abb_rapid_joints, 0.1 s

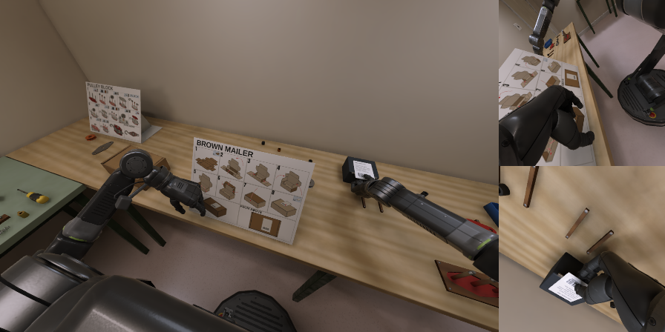R joints 65 42 -86 76 33 -41 -119, 673 -297 74, 99 -2 -11, -11 0 -99, 0, tips 15 40 123, 23 51 125, 6 51 124, -10 40 63, -21 39 56. L joints -4 49 15 126 89 -96 -50, 278 290 123, 0 0 -100, -17 98 0, 34, tips 15 -13 124, 15 -80 125, 6 -43 74, -10 -40 66, -22 -39 60. Torso joints 366. Base. Head 18 44. Camera 71 26 612, 68 22 -70, 31 -95 0
T_ROB_R: MoveAbsJ [65.3,42.2,-85.9,76.0,33.0,-41.1,-119.0], vmax, fine, tool0;
T_ROB_R: g_MoveTo 0.0;
T_ROB_R: Set_thumb [15.3,39.8,123.4];
T_ROB_R: Set_index [23.4,50.7,124.7];
T_ROB_R: Set_middle [6.4,51.1,123.8];
T_ROB_R: Set_ring [-9.6,39.9,62.9];
T_ROB_R: Set_little [-20.9,39.3,56.5];
T_ROB_L: MoveAbsJ [-4.5,48.9,14.5,125.7,89.4,-96.2,-50.1], vmax, fine, tool0;
T_ROB_L: g_MoveTo 33.7;
T_ROB_L: Set_thumb [14.9,-12.9,124.2];
T_ROB_L: Set_index [14.8,-79.8,125.2];
T_ROB_L: Set_middle [6.3,-43.5,74.3];
T_ROB_L: Set_ring [-10.4,-39.9,66.3];
T_ROB_L: Set_little [-21.6,-39.4,59.5];
Set_torso [366.4];
Set_base [0.0,0.0,0.0];
Set_head [18.2,44.4];

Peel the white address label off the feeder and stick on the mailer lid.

T_ROB_R: MoveAbsJ [67.6,42.5,-86.8,76.3,38.8,-43.0,-122.8], vmax, fine, tool0;
T_ROB_R: Set_thumb [16.2,54.6,117.5];
T_ROB_R: Set_index [21.4,43.8,121.8];
T_ROB_R: Set_middle [5.8,46.3,121.3];
T_ROB_R: Set_ring [-9.7,39.9,60.7];
T_ROB_R: Set_little [-20.5,40.1,55.0];
T_ROB_L: MoveAbsJ [-4.5,48.9,14.6,125.7,89.4,-96.2,-50.2], vmax, fine, tool0;
T_ROB_L: g_MoveTo 33.5;
T_ROB_L: Set_thumb [15.1,-13.4,125.0];
T_ROB_L: Set_index [14.8,-80.0,125.2];
T_ROB_L: Set_middle [6.3,-43.5,74.2];
T_ROB_L: Set_ring [-10.5,-39.9,66.5];
T_ROB_L: Set_little [-21.1,-39.6,58.7];
Set_base [-0.1,0.2,0.0];
